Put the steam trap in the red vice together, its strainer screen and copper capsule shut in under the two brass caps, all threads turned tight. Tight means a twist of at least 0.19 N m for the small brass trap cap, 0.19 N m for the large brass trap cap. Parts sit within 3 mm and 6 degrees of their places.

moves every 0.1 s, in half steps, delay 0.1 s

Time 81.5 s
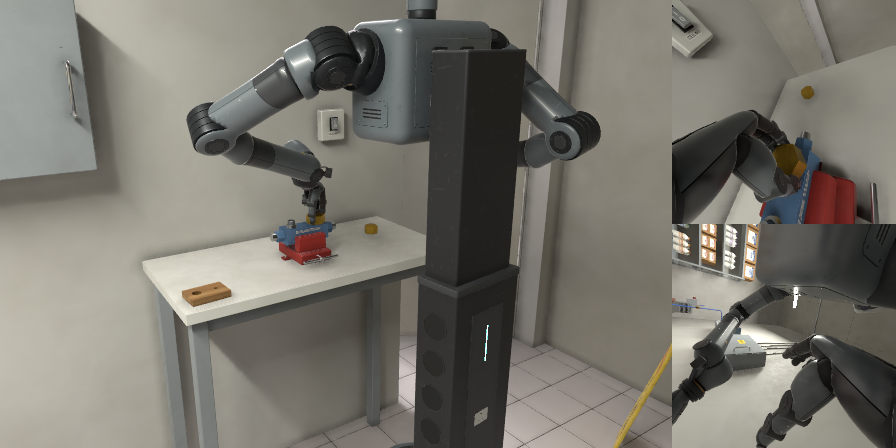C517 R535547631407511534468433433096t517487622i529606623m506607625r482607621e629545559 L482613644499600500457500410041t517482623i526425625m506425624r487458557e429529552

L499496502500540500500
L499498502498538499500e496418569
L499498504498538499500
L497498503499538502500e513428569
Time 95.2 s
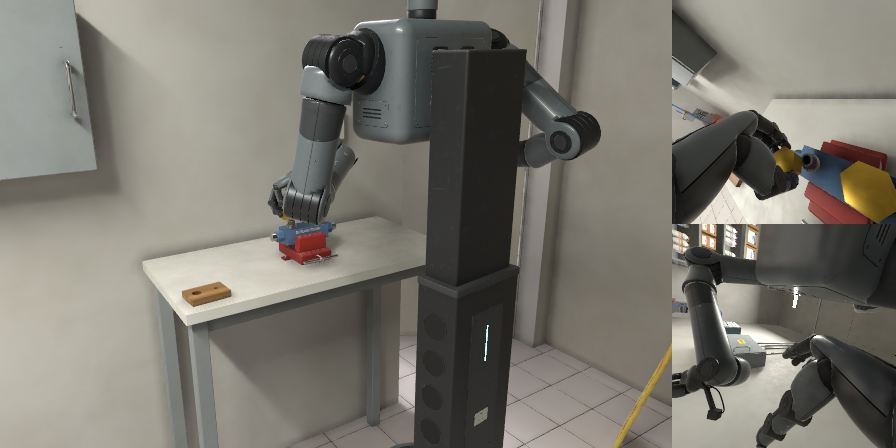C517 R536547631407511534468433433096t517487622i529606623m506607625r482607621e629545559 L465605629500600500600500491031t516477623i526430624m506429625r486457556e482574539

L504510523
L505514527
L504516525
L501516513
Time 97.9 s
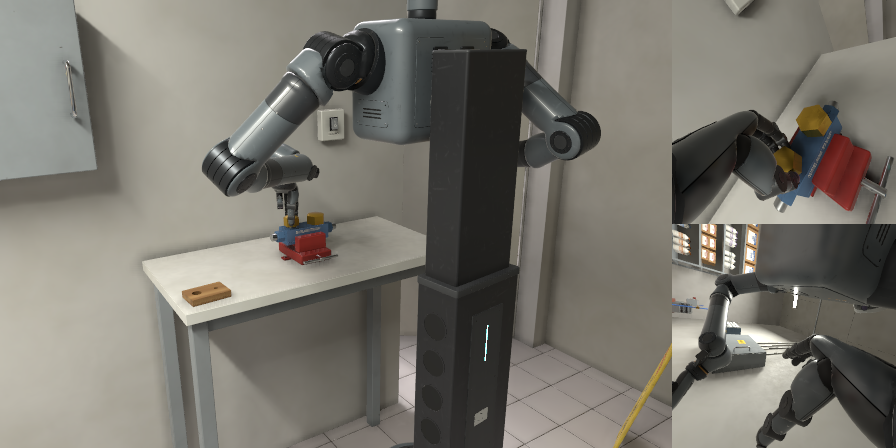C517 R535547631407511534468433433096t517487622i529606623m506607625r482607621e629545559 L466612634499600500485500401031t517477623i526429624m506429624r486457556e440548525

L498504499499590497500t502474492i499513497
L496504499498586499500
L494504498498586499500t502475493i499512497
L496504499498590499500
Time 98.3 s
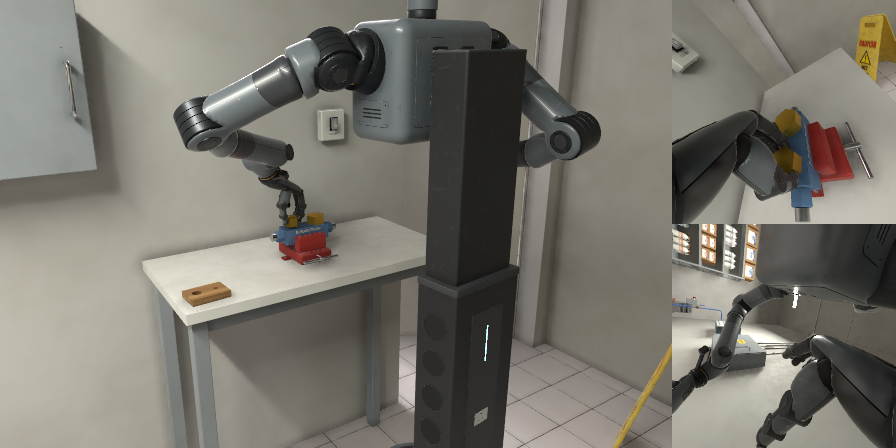C517 R536547631407511534468433433096t517487622i529606623m506607625r482607621e629545559 L465612634499600500433499426031t517477623i526429624m506429624r486457556e430533535

L496504499499596497500t502477494m500511497
L496504500499602497500
L497504501498608499500
L497504501500612500500t501478494i499511498
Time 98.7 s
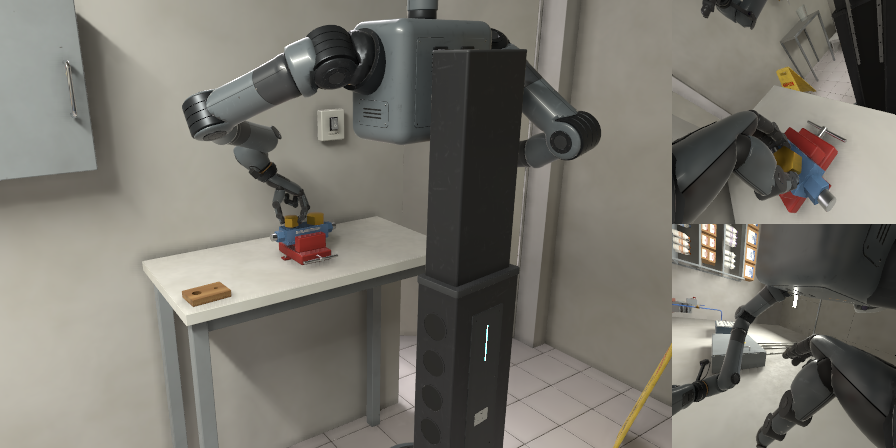C517 R536547631407511534468433433096t517487622i529606623m506607625r482607621e629545559 L465612634500600501400500491031t517477623i526429624m506429624r486457556e430530552

L497504501500612500500
L497504501498612499500
L499504502497614501500t502479494e543490584
L499504502499614502500
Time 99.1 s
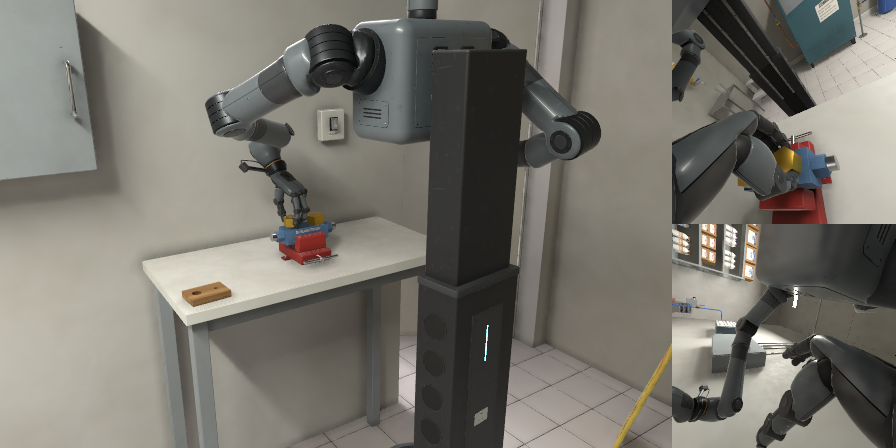C517 R536547631407511534468433433096t517487622i529606623m506607625r482607621e629545559 L465612634501600501428500569031t517477623i526429625m506429625r486457556e437532571

L499502502501612503500
L499498502501612503500e521482540
L501496503500612500500
L501494503500600500500e504456529
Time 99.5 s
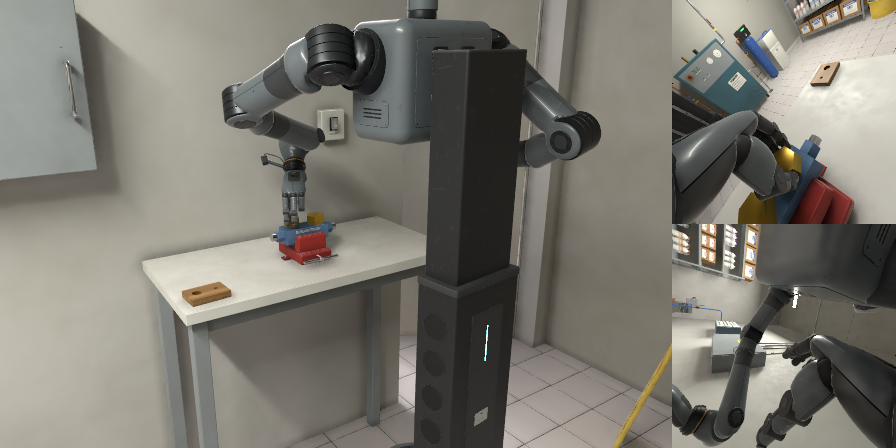C517 R536547631407511534468433433096t517487622i529606623m506607625r482607621e629545559 L465612635501600500515500599032t517477623i526429625m506429625r486457556e444527584

L501492503501582503500t501480495m500511497
L501492503501552503500
L499492502500520500500
Lt502481495i499510497
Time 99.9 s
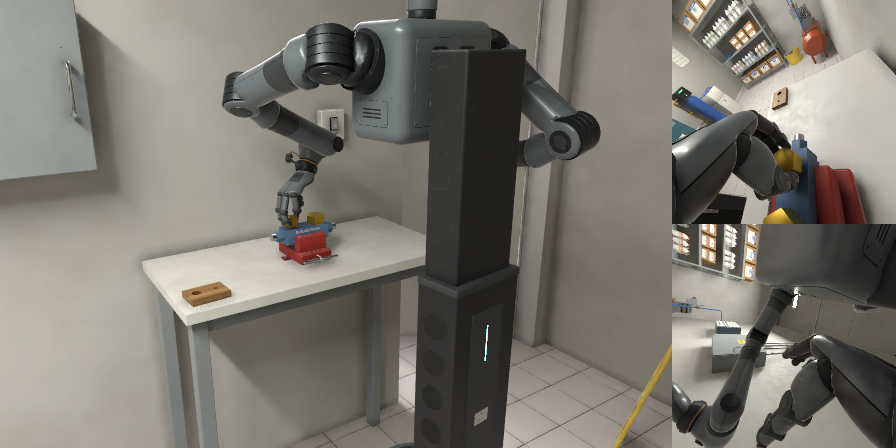C517 R535547631407511534468433433096t517487622i529606623m506607625r482607621e629545559 L465611635500600500554500584032t516477623i526429625m506429625r486457556e444522587

Lt502482495m500510496
Lt502483496i499509498m500509497
Lt501492499i500504500m500505499
L500494500502502501500t500501500i500500501m500500501
Li500499500m500499500
Lt500501499i500499499m500499499
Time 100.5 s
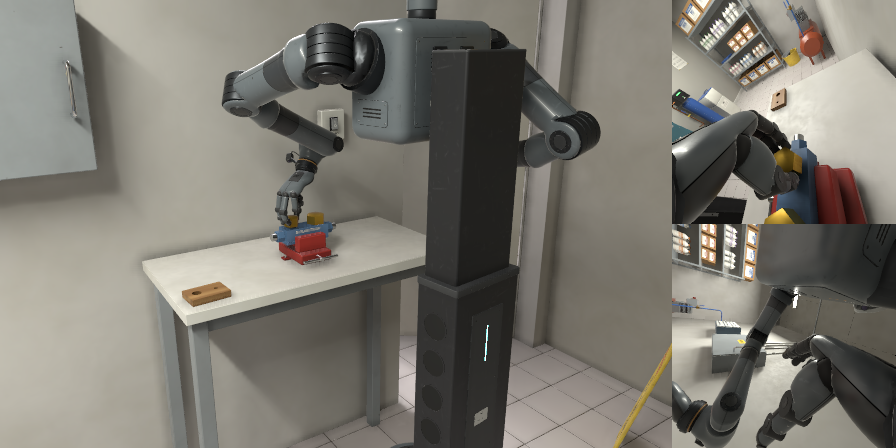C517 R535547631407511534468433433096t517487622i529606623m506607625r482607621e629545559 L465611635500600500555500584034t516478624i526428625m506428626r486457556e444521587

L503500499498482499500t500502500i500498499m500498499
L503504497498452499500t500503500i500497500m500497500
L503506497500424500500t500504500i500495500m500495499r500501504e503516497
L501504498500404500500i500497500m500497499r500502506
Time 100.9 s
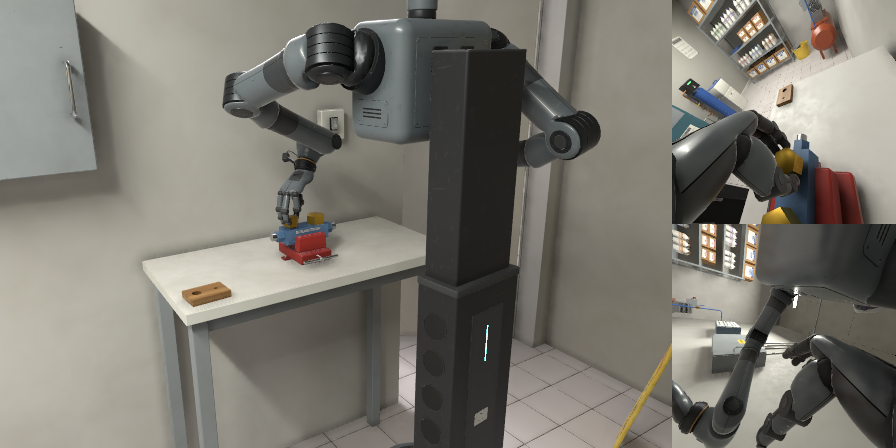C517 R536547631407511534468433433096t517487622i529606623m506607625r482607621e629545559 L465611635500600500540500592039t516481623i526426625m506425625r486457556e444523587

L498500499500392500500m500499499r500502507
L496500499498388499500m500501500r500501505e479514464
L496500499499388497500r500500504
L498500499501388498500
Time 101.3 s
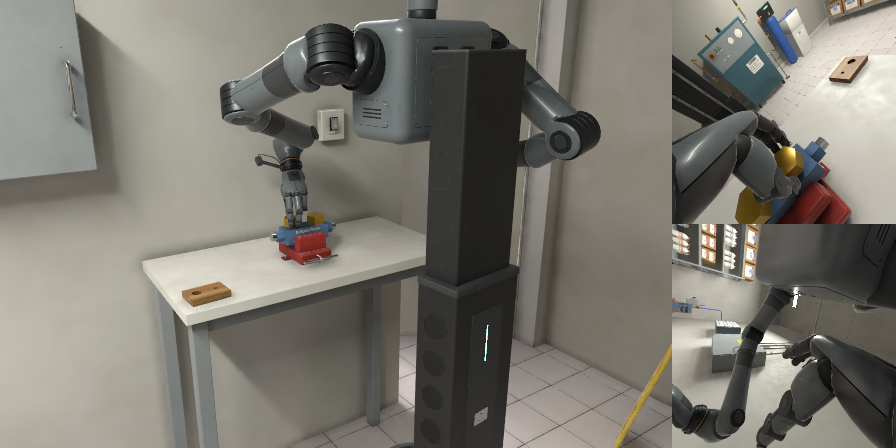C517 R536547631407511534468433433096t517487622i529606623m506607625r482607621e629545559 L465611635499600500463500593044t516483623i526423625m506422624r487460564e442526582

L498500499500390500500e458504429
L498500499500390500500r500500501
L499500497501388498500e459496410
L499500497501388498500
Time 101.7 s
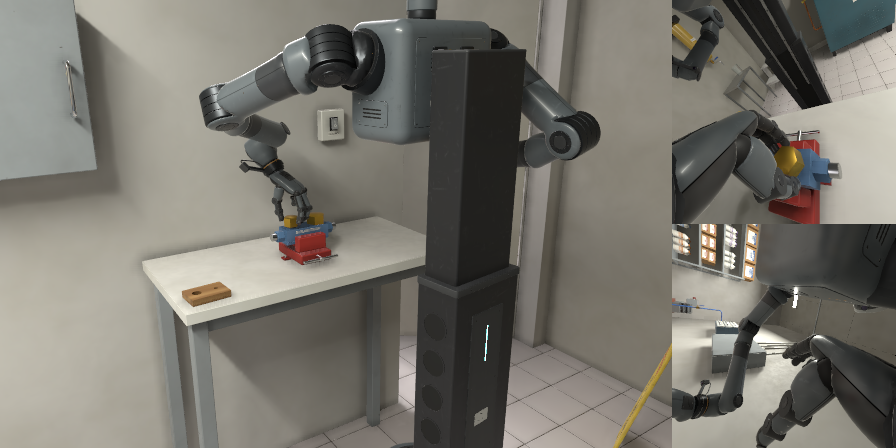C517 R535547631407511534468433433096t517487622i529606623m506607625r482607621e629545559 L465612635499600500403499523044t516483623i526423625m506423625r487459566e431527562

L499500497500394500500
L499500497502402501500
L499502497502408501500
L501500498503416499500e495502432
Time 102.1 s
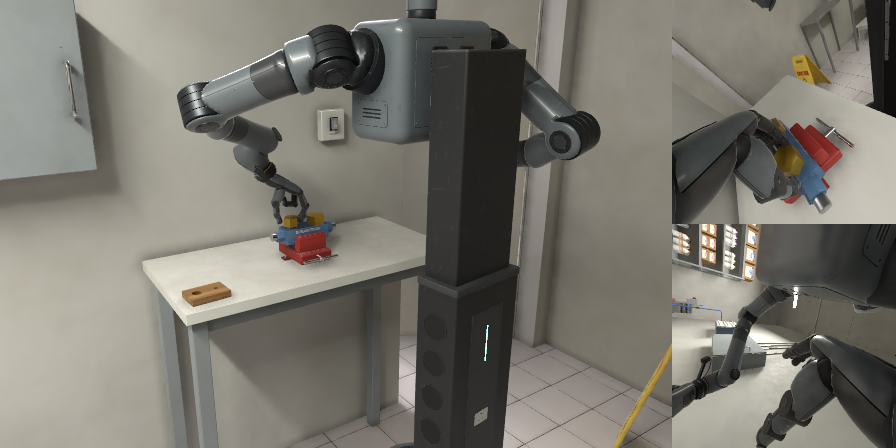C517 R535547631406511534468433433096t517487622i529606623m506607625r482607621e629545559 L464612634499600499415498447044t516483623i526423625m506423625r487459567e427525545

L503500499503424499500e508530433
L505500498503424499500
L503500497502420501500
L503500497502416501500
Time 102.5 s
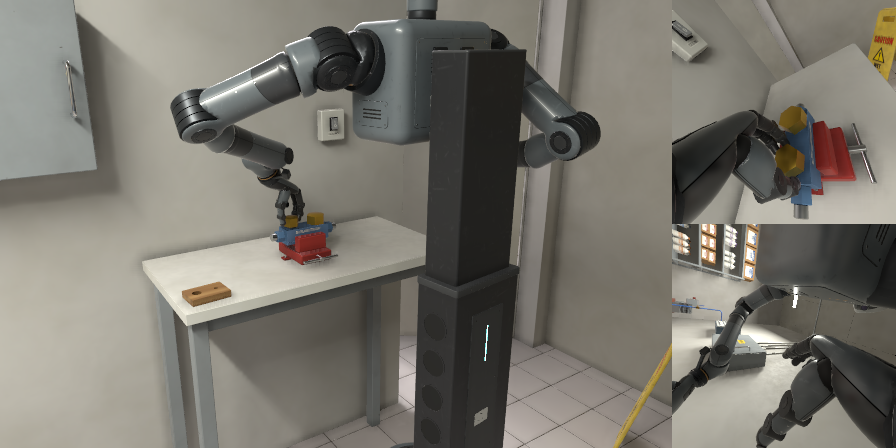C517 R535547631407511534468433433096t517487622i529606623m506607625r482607621e629545559 L464612634500600499460499408044t516483623i526423625m506423625r487459567e431535531

L503500499501408503500
L503500499501398503500
L502500501501390503500
L502500501500388504500
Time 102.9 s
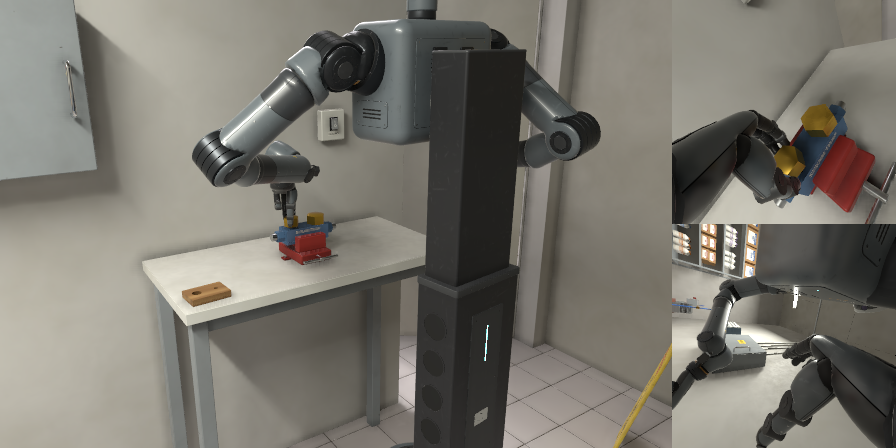C517 R535547631407511534468433433096t517487622i529606623m506607625r482607621e629545559 L465612634501600499521499402044t516483623i526423625m506423625r487459567e443551525

L503500499500386504500
L503500499499388504500e601562568
L504500501499400502500
L506500502499418502500
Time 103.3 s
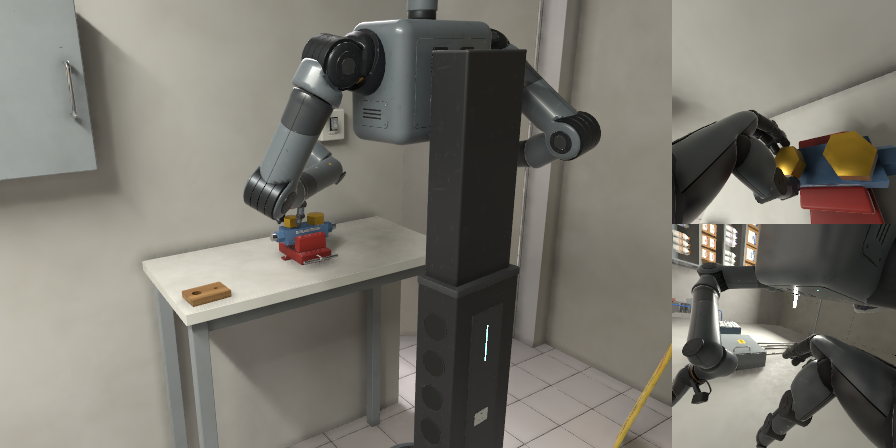C517 R536547631407511534468433433096t517487622i529606623m506607625r482607621e629545559 L465612634501600500592499461044t516483623i526423625m506423625r487459567e470571537

L504500500497448503500
L503498499497480503500
L501498498499496502500
hold
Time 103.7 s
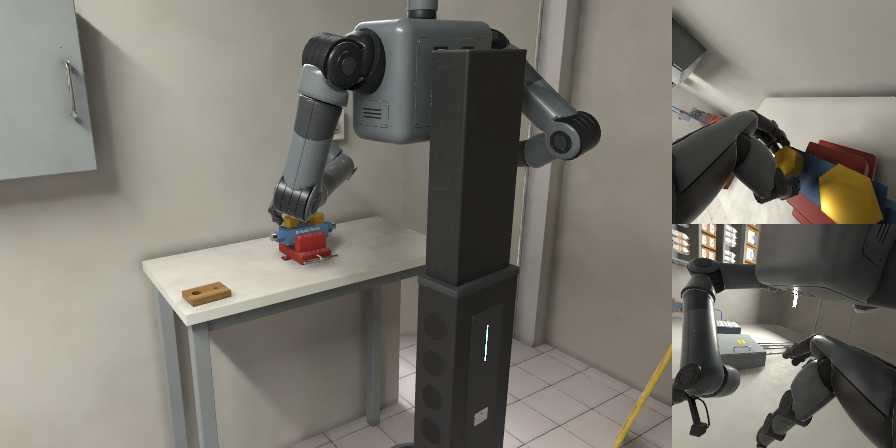C517 R536547631407511534468433433096t517487622i529606623m506607625r482607621e629545559 L465612634500600500600500492044t516483623i526423625m506423625r487459567e476573543

hold
Lt500495501i500505500m500505500
L501498503500502500500
L501498503500504500500i500505500m500505500
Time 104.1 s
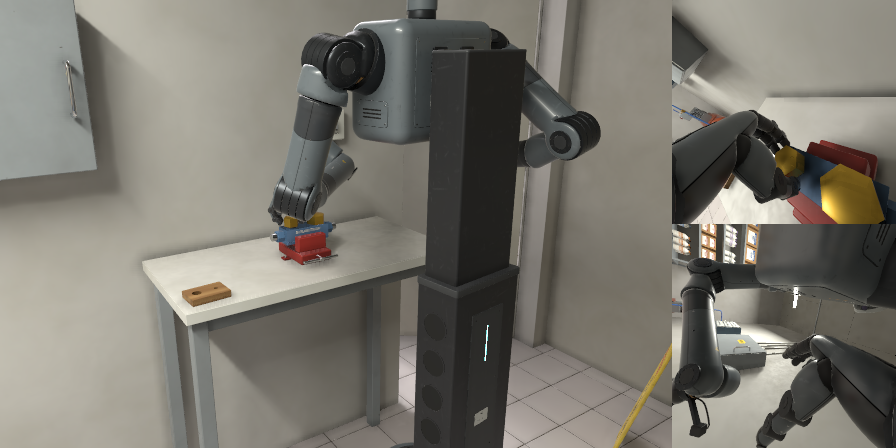C517 R536547631407511534468433433096t517487622i529606623m506607625r482607621e629545559 L465612634500600500600500492039t516481624i526425625m506425625r487459567e476573543

L499498502500504500500t501500500i500505500m500505500
L497500501502520501500t501498499i500501500m500501500e478494485
L498500499502542501500t502484496i500506498m500505498r500500499
L498500499501568498500t503471492i499512497m500511496r500500497
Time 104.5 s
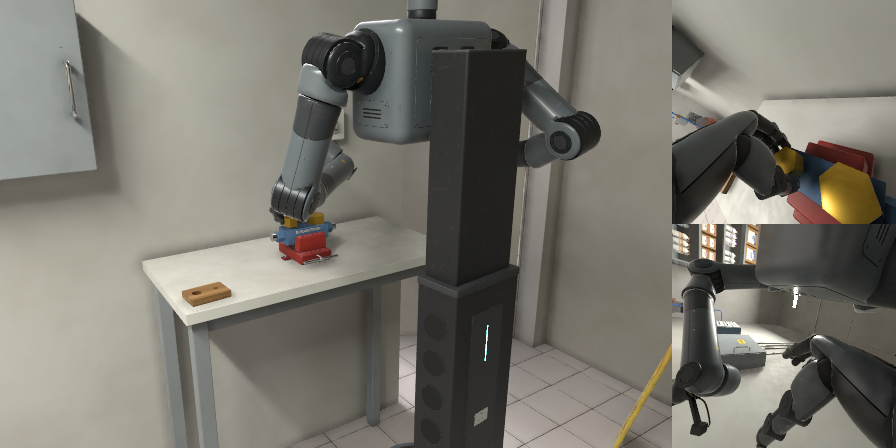C517 R536547631407511534468433433096t517487622i529606623m506607625r482607621e629545559 L465612634500600500598501479035t517480624i526428625m506430625r487459567e472572539

L498500499501594498500t503465489i499516496m500514495e416460434
L496498500500608500500r500500497
L496498500500610500500t503468489i499516496r500500497
L496498500501610498500t502470490i499515496r500500497e403414464
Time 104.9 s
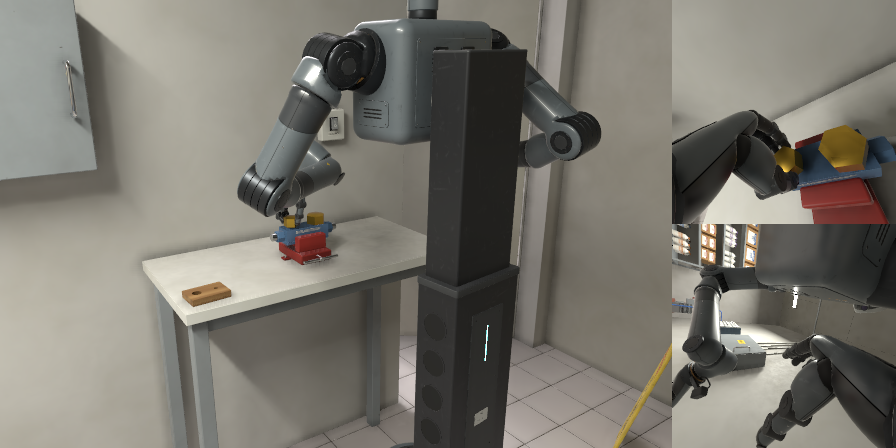C517 R536547631406511534468433433096t517487622i529606623m506607625r482607621e629545559 L465612634500600500568500427031t517477623i526429624m506431624r487459564e458564529

L497498501501612498500t501473492i499514497m500511496r500500497
L497498503501606498500t501477493i499512497m500510496r500500497
L497498501501594498500t501479494i499511498m500509497
L497498501501586498500t501482496i499509498m500507498r500499498
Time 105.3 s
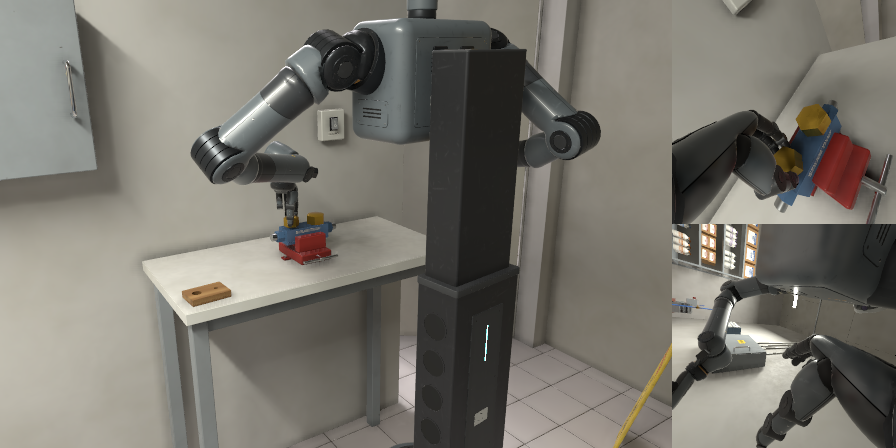C517 R535547631407511534468433433096t517487622i529606623m506607625r482607621e629545559 L465612634500600499492499400031t516477623i526429624m506430624r487459560e438545526

L497498503501580498500t501483496r500499498
L495498502501576498500t501484496
L495498502500576500500m500507498r500499499
L497498503498582499500t501481495i499510498m500508497
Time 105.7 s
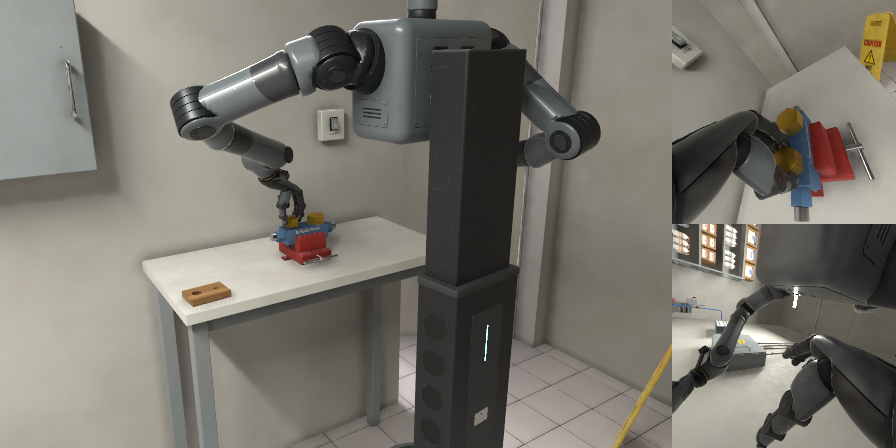C517 R536547631407511534468433433096t517487622i529606623m506607625r482607621e629545559 L465612634500600500436500423032t516477623i526428625m506430624r487458557e427526539

L499498504499588497500t501479495i499512498m500510497
L499498504501598498500t501478494i499513497
L500498504500606500500
L501498503500610500500m500511496
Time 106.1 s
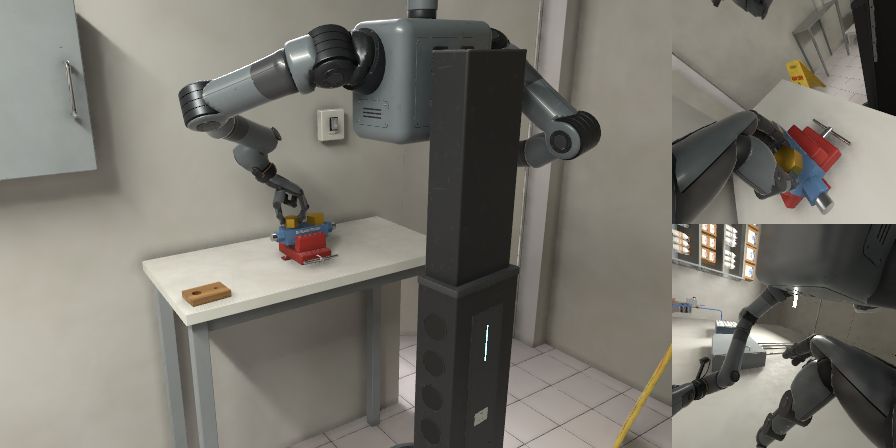C517 R535547631407511534468433433096t517487622i529606623m506607625r482607621e629545559 L465612634500600500401500490031t516476623i526428625m506430624r486458557e430527559

L501498503500612500500t501479494e539502596
L501498503497612501500
L502498501499612502500
L502498501500612500500e541490567
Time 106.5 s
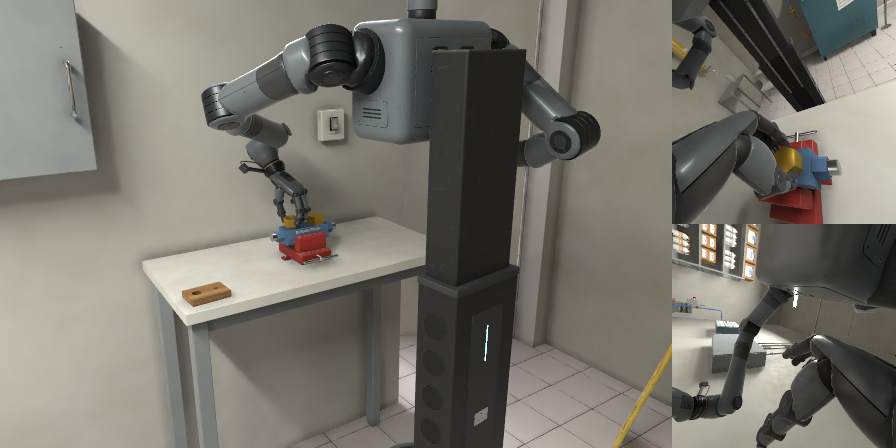C517 R535547631407511534468433433096t517487622i529606623m506607625r482607621e629545559 L465612635500600500420500559031t516477623i526428625m506430624r486458557e437528573

L502498501499612502500
L502498501499612502500
L502498501499612502500e517482530
L502498501500600500500
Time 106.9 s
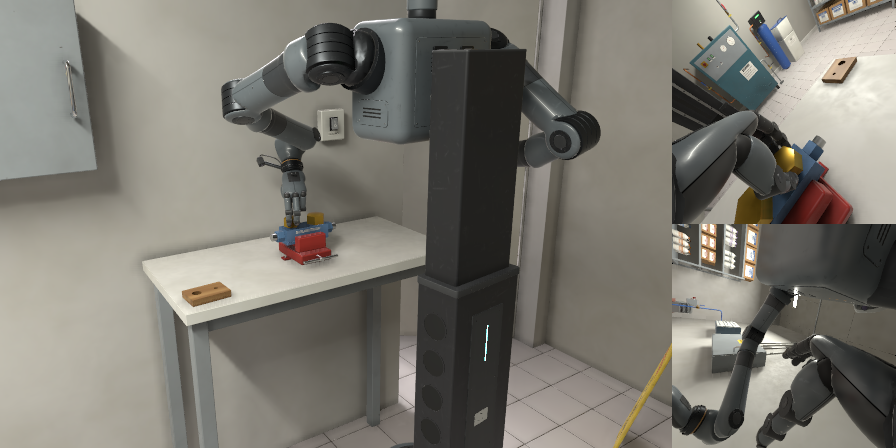C517 R536547631407511534468433433096t517487622i529606623m506607625r482607621e629545559 L465612635500600500502500600031t516477623i526428625m506430624r486458557e444524586

L503498499500582500500
L503498499502554501500
L502498501502524501500
hold
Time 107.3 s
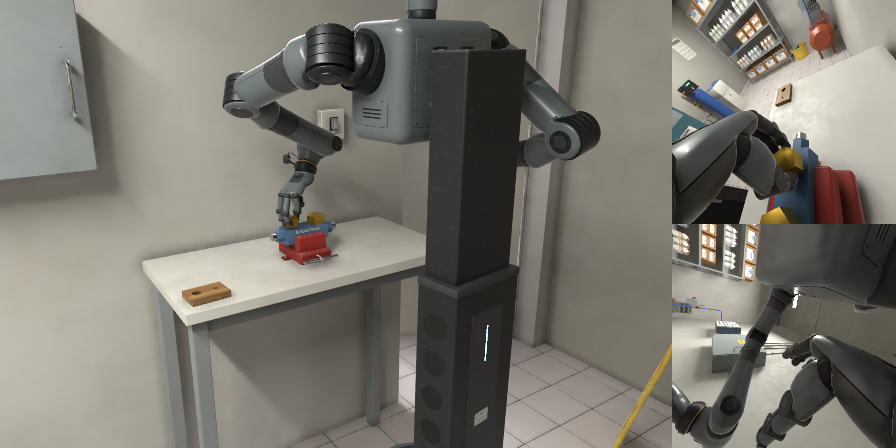C517 R535547631407511534468433433096t517487622i529606623m506607625r482607621e629545559 L465612634500600500551500586031t516477623i526428625m506430624r486458557e444522587

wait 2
Lt502480495i499511498m500510497
Lt501490498i500505499m500505499
L502498501500502500500t500501500i500500499m500501500
Li500499500m500499500
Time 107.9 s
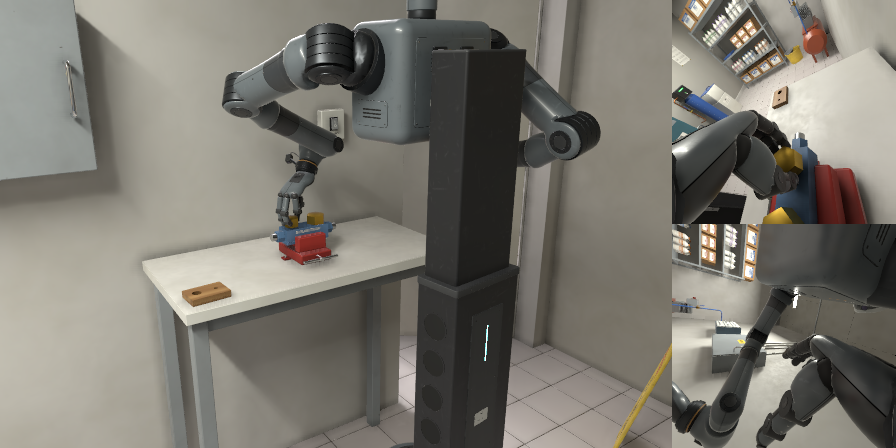C517 R535547631407511534468433433096t517487622i529606623m506607625r482607621e629545559 L465612634500600500552500586032t516477623i526428625m506429625r486458557e444522587

L500498500500496500500t500502500i500499500m500499500
L500498500500472500500t500502500i500498501m500498500
L497500501500442500500t500503500i500497500m500497500
L497502501498416499500t500504500i500497500m500495500r500501504e502516494
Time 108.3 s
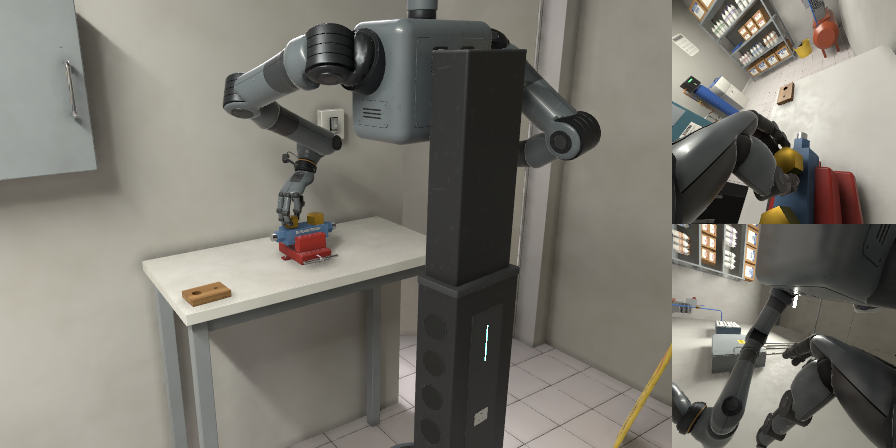C517 R536547631407511534468433433096t517487622i529606623m506607625r482607621e629545559 L465612635500600501539500592037t516480623i526425625m506427625r486458557e444523587

L497500501498398499500r500502506
L498500499500390500500t501502500m500498500r500502507
L498500499500390500500r500501505e475512463
L498500499498390499500r500500504
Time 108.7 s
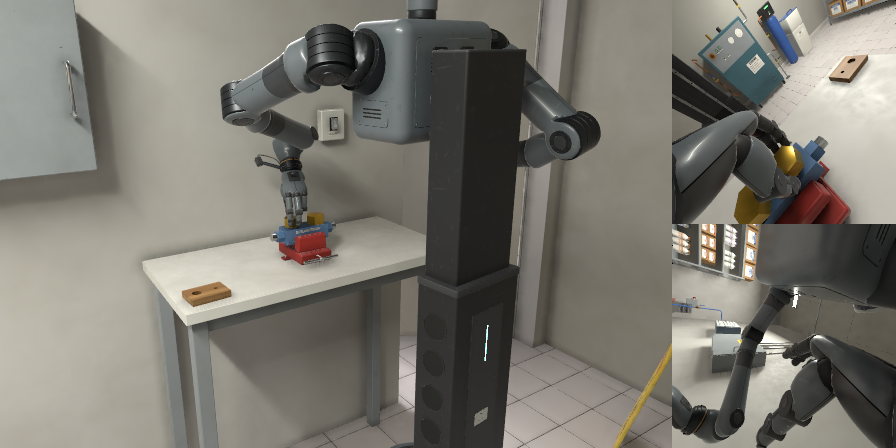C517 R536547631407511534468433433096t517487622i529606623m506607625r482607621e629545559 L465612635499600500463499593044t516483623i526423625m506423625r487460563e443527583

L498498499500390500500
L496500499500390500500e455502421
L496500499501390498500
L498500499501388498500e459492404
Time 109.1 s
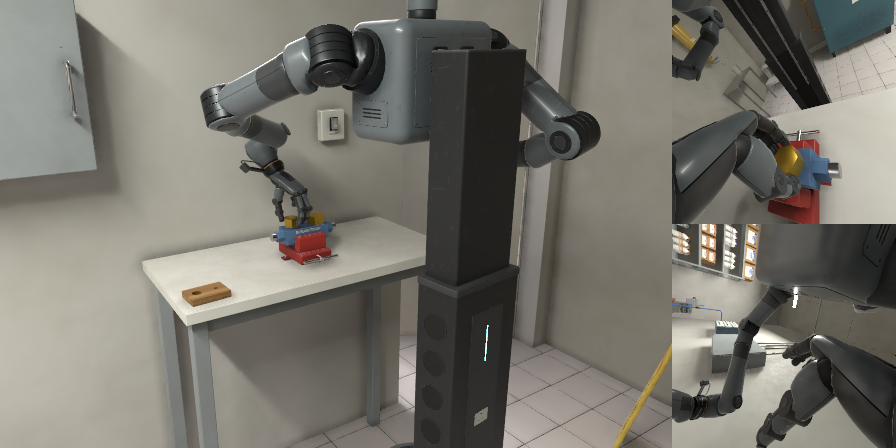C517 R536547631407511534468433433096t517487622i529606623m506607625r482607621e629545559 L465612635499600499406499534044t517483623i526423625m506423625r487460566e435528570

L499500497500390500500
L499498497502398501500
L499500497502406501500
L501500496502412501500
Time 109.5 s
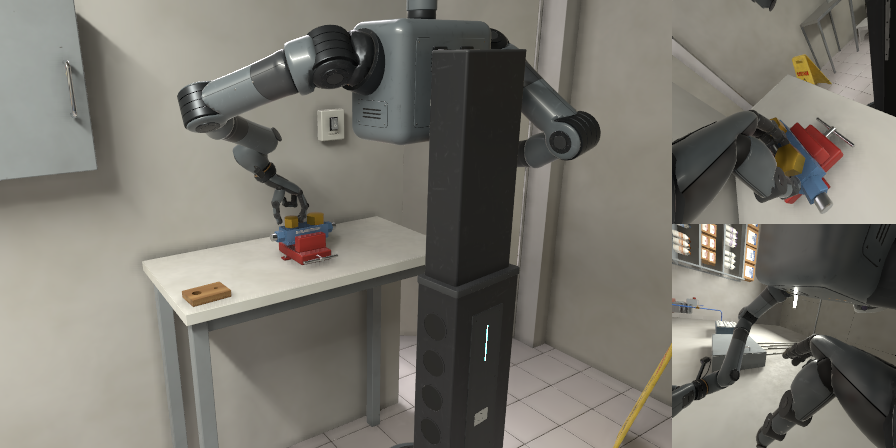C517 R535547631406511534468433433096t517487622i529606623m506607625r482607621e629545559 L464612635499600498415499447044t517483623i526423625m506423625r487460566e427525547

L503500497503420499500e502518430
L505498498503424499500
L505500498502422501500
L505500498504420501500
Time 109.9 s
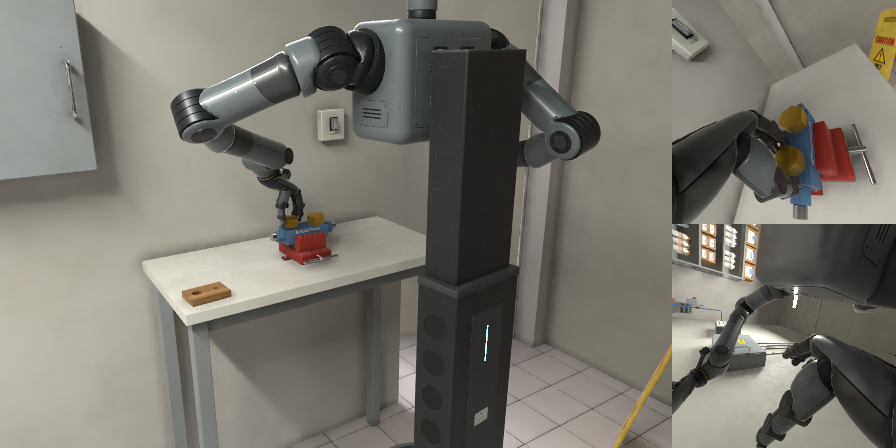C517 R535547631406511534468433433096t517487622i529606623m506607625r482607621e629545559 L464612634501600498454499411044t517483623i526423625m506423625r487460566e428529536

L503500499503414503500
L501500498501402503500
L503500499501392503500
L502498501501390503500
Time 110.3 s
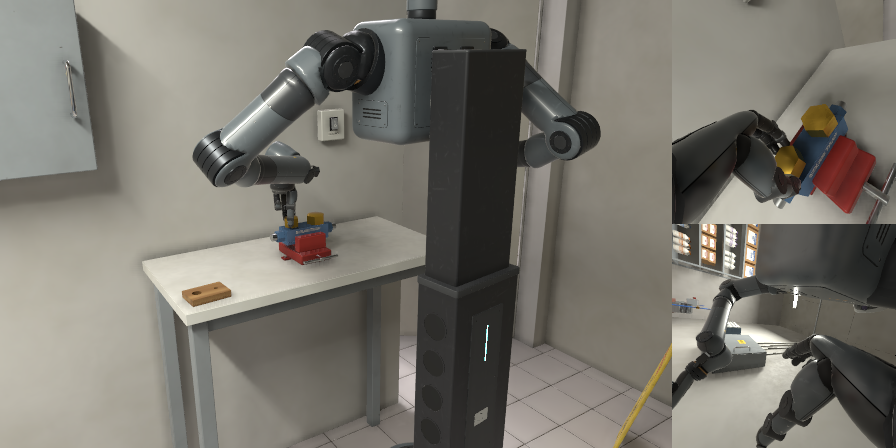C517 R535547631407511534468433433096t517487622i529606623m506607625r482607621e629545559 L465612634502600499522499402044t517483623i526423625m506423625r487460566e441549525

L504498501500390504500
L504500500499388504500e600570559
L504498501499392504500
L504498501499410504500
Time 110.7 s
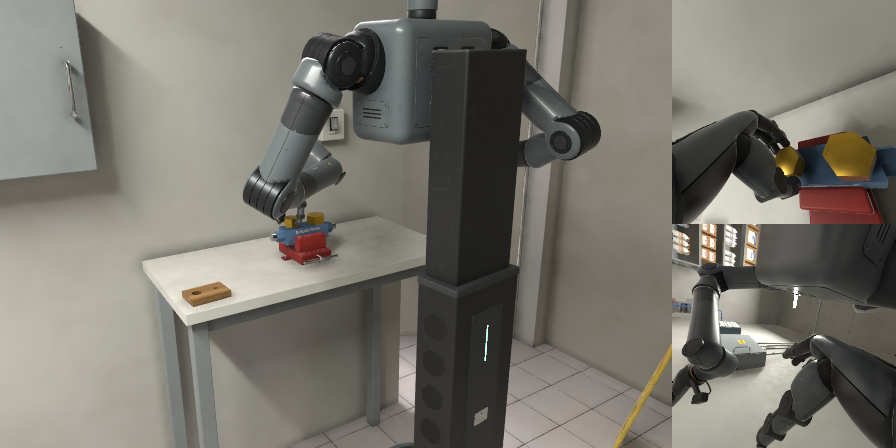C517 R536547631407511534468433433096t517487622i529606623m506607625r482607621e629545559 L465612634502600501588499452044t517483623i526423625m506423625r487460566e463567531

L504498500499434504500
L504498500499464502500
hold
hold
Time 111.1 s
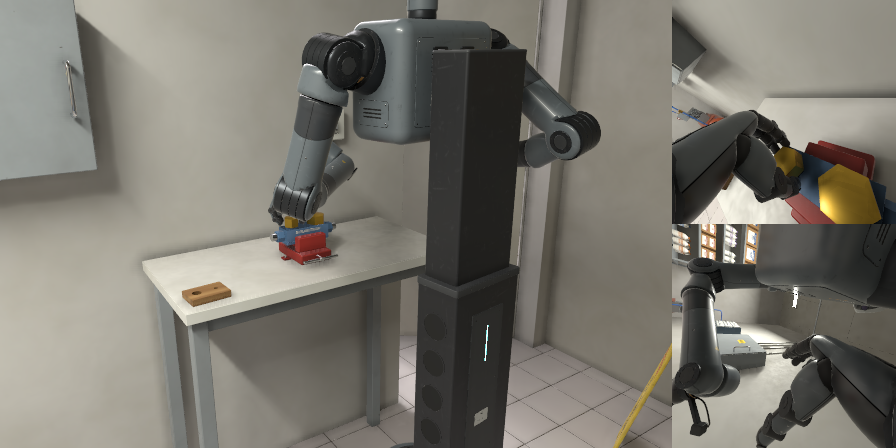C517 R536547631407511534468433433096t517487622i529606623m506607625r482607621e629545559 L465612634500600501600500492044t517483623i526423625m506423625r487460566e477573542

hold
Li500501500m500501500
L501500503497500501500t500495500i500505500m500506500
L499500502497502501500
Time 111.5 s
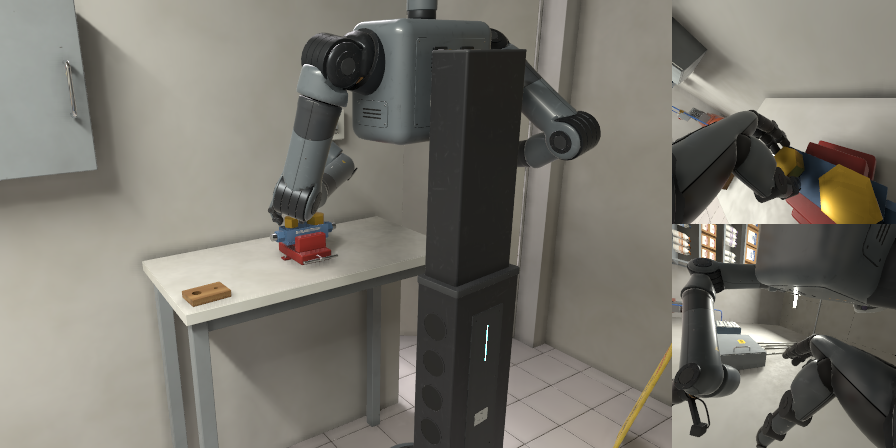C517 R535547631407511534468433433096t517487622i529606623m506607625r482607621e629545559 L465612634500600500600500491044t517483623i526423625m506423625r487460566e477573542

L500500500i499505500m500506500
L501500498500508500500t500501500i499505500m500505500
L498500499500528500500t500494499i500503499m500503499e470492478
L498500499500552500500t501480495i499509497m500508496r500500498
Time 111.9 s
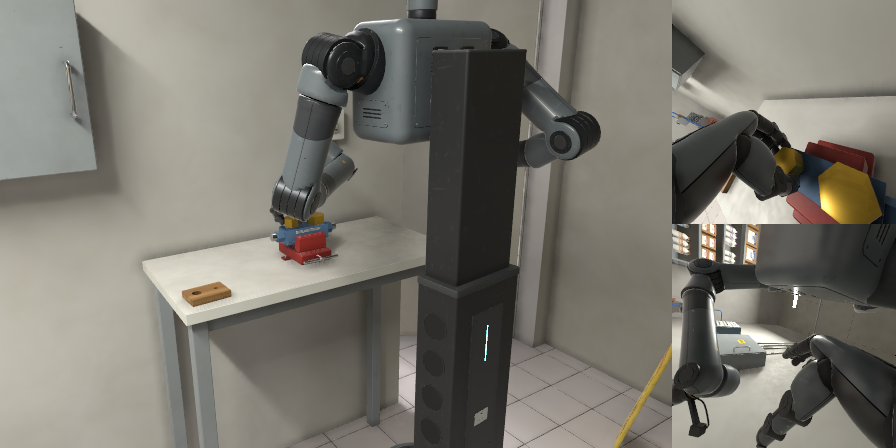C517 R536547631407511534468433433096t517487622i529606623m506607625r482607621e629545559 L465612634499600499598500481034t517480624i526429625m506431625r487460566e473572541

L498498499501580498500t503468490i499515496m500513494r500500497
L498498499501602498500t503467489i499515496m500514494e411454430
L496498500502610501500i499516496m500515495r500500497
L496498500503612499500t503469490r500500497e400422452
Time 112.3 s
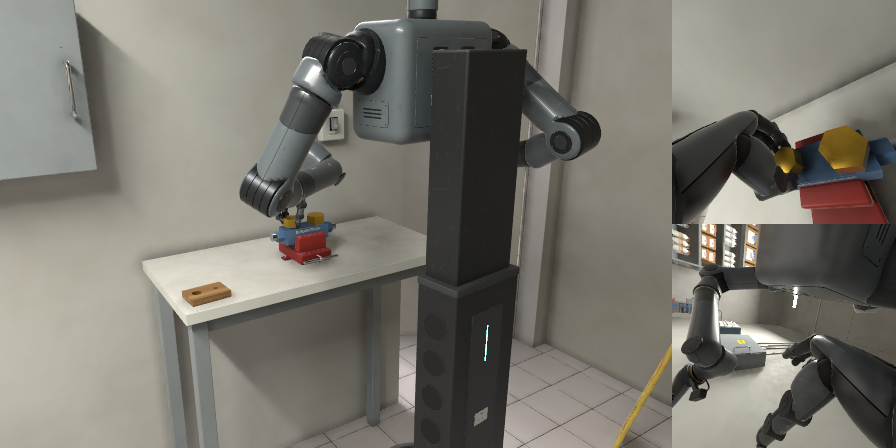C517 R536547631406511534468433433096t517487622i529606623m506607625r482607621e629545559 L465612634499600499562500421030t517478623i526430624m506432624r487460563e456563528

L496498500501612498500t502471491m500513496
L497498501501610498500t502474493i499514497m500512496r500500497
L497498501501600498500t502477493i499512497m500511496
L497498501501590498500t502480495i499510498m500509497r500499497
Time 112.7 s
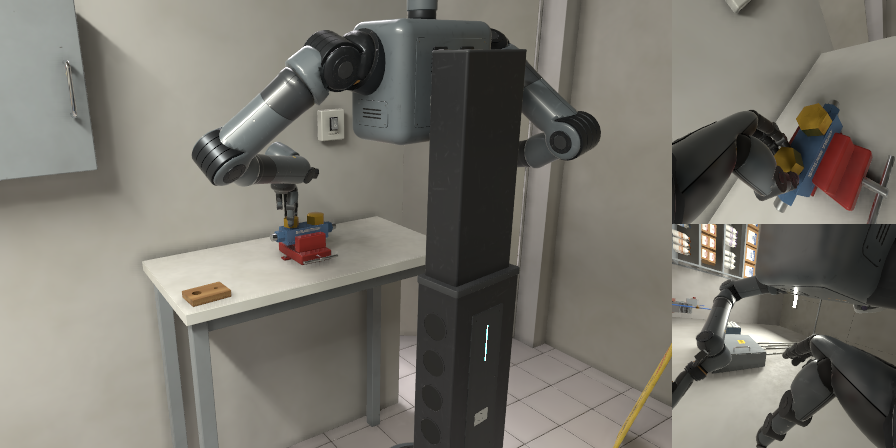C517 R535547631407511534468433433096t517487622i529606623m506607625r482607621e629545559 L465612634499600500485500401031t517477623i526429624m506431624r487460559e436543527

L497498501501582498500t501483496i499509498m500508497
L497498501501576498500t501484496r500499498
L495498502500572500500r500499499
L495498502500574500500t501482496i499510498m500509497r500499499
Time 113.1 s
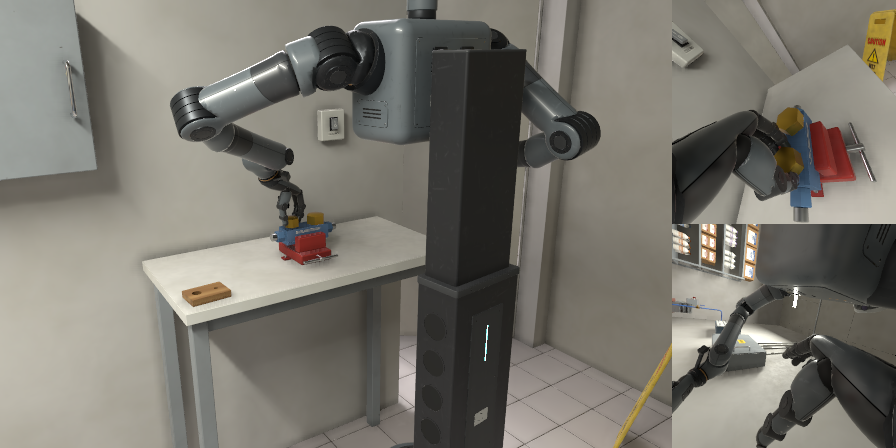C517 R536547631407511534468433433096t517487622i529606623m506607625r482607621e629545559 L465612634499600500437500422031t518478623i526429625m506431624r487458557e428528537

L497498503500582500500t500479495i499512497m500510497
L497496503498588499500t500478494i499513497m500511496
L499498504498596499500
L499498504501606498500t501479494
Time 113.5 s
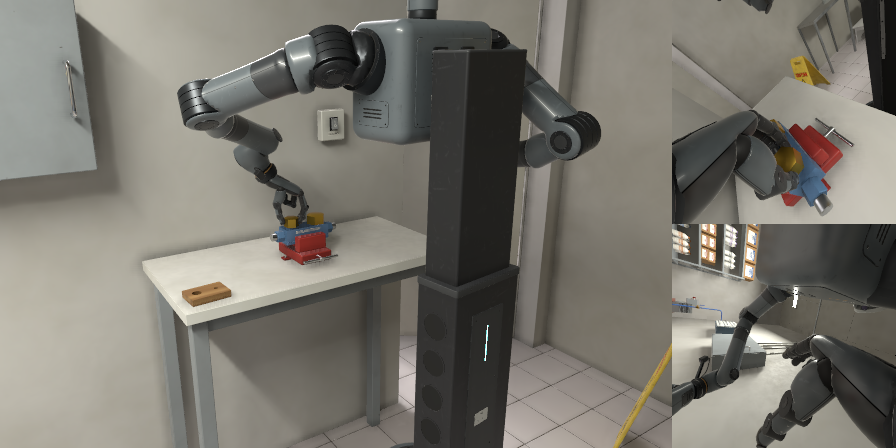C517 R536547631407511534468433433096t517487622i529606623m506607625r482607621e629545559 L465612634499600500403500474031t517477623i526428625m506430624r486458557e427525551

L499498502501610498500e535508594
L501498503500612500500
L501498503499612502500
L501498503499612502500e545494579
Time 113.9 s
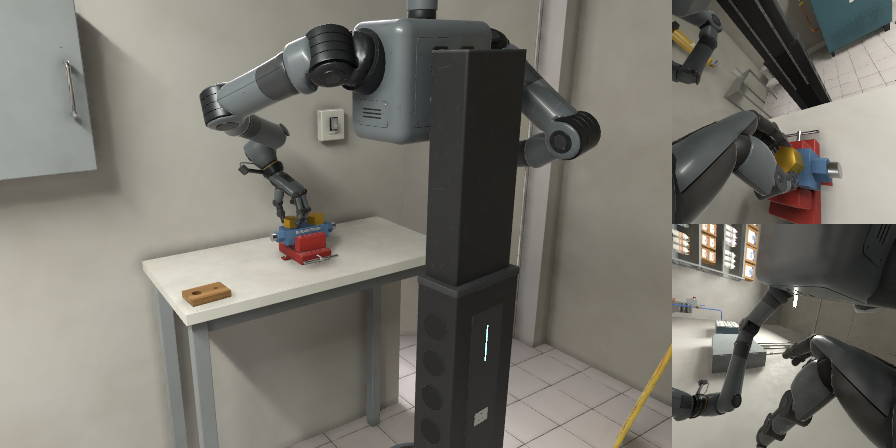C517 R536547631407511534468433433096t517487622i529606623m506607625r482607621e629545559 L465612635501600501416500554031t517477623i526429625m506430624r486458557e435527570

L501498503499612502500
L502498501499612502500
L500498500502612501500t501480495e522482538
L500498500502610501500
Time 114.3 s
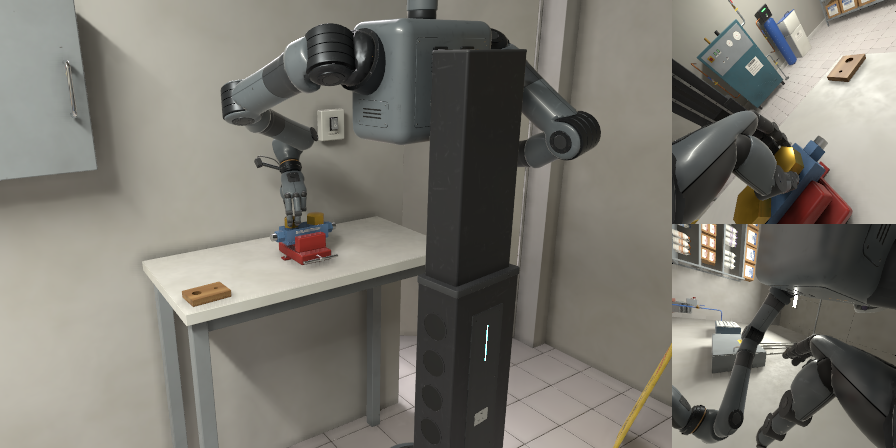C517 R536547631407511534468433433096t517487622i529606623m506607625r482607621e629545559 L465612635501600500485500599031t517477623i526429625m506431624r486458557e443526583

L500498500499596502500
L500498500499576502500t501480495i499512498m500510497
L500498500500546500500
Lt501481495i499511497
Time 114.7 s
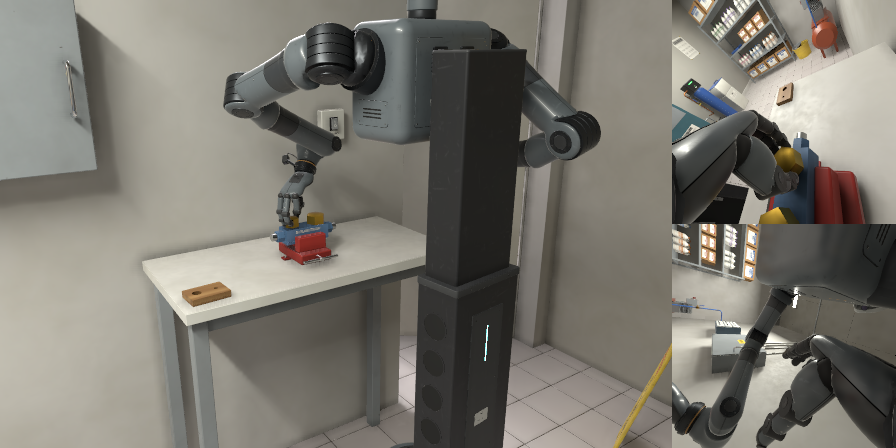C517 R536547631407511534468433433096t517487622i529606623m506607625r482607621e629545559 L465612634501600499551500586031t516478623i526429625m506431624r486458557e444522587

Lt501482495i499510497m500509497
Lt501483496
hold
Lt502481496
Lt502480495i499511498m500510497
L501496503
hold
Lt502481495
Lt502482496i499511498m500509497
hold
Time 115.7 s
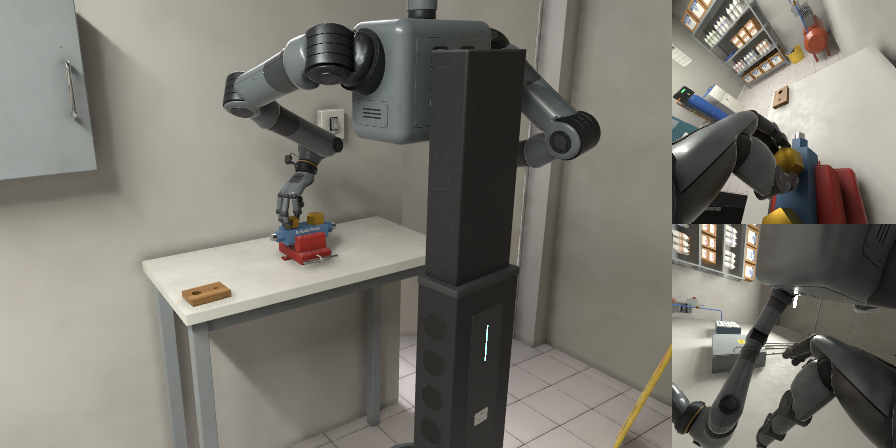C517 R535547631407511534468433433096t517487622i529606623m506607625r482607621e629545559 L465612634501600499551500586031t516477623i526429625m506430625r486458557e444522587

L500496500502502501500t501490498i500506499m500506498
Lt500498500i500501500m500501500
Lt500501500i500499500m500499500
L499498502500502500500t500501500i500499500m500498500
L499498502500490500500t500502500i500498500m500498500
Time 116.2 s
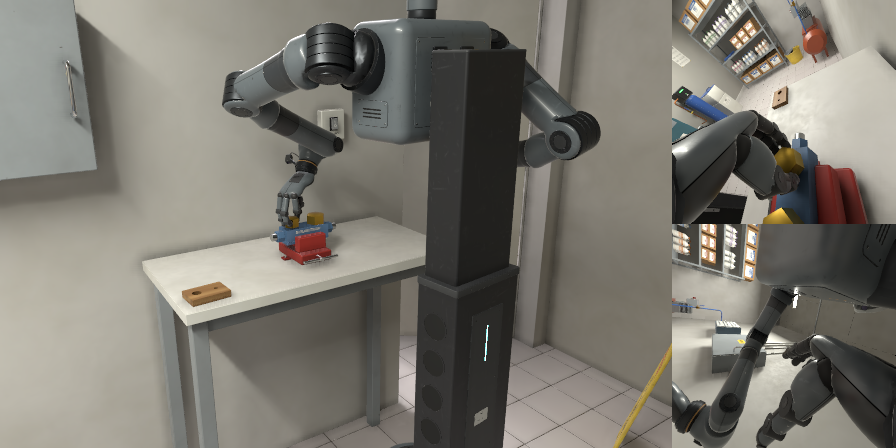C517 R535547631407511534468433433096t517487622i529606623m506607625r482607621e629545559 L465612634500600500552500585035t516479624i526427625m506429625r486458557e444522587

L500498500500462500500t500502500i500498500m500498500
L500500500498434499500t500504499i500495499m500495499r500501503e503512497
L500502500498410499500t500503500m500495499r500502506
L500500500500396500500i500498499m500497499r500502506
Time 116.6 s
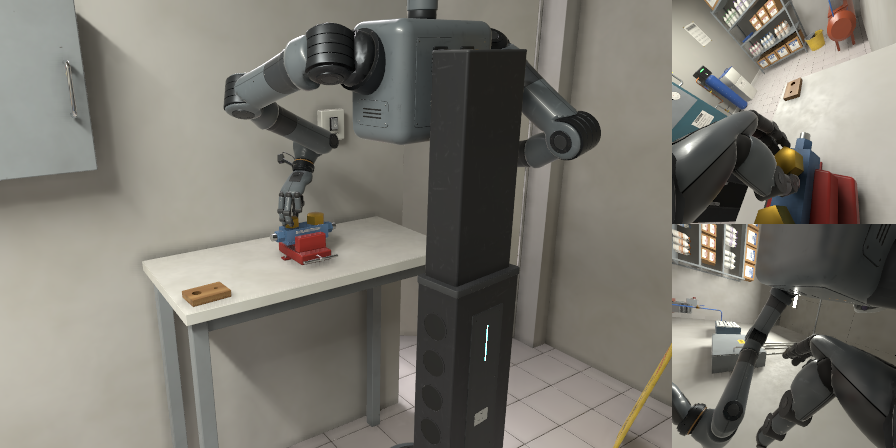C517 R536547631407511534468433433096t517487622i529606623m506607625r482607621e629545559 L465612635500600500527500596040t516481623i526424625m506426625r487458557e445523587

L498500499500390500500r500501506e480514469
L498500499498390499500i500501500r500500504
L496500499499390497500t501500500r500500503
L496500499501390498500e456502430
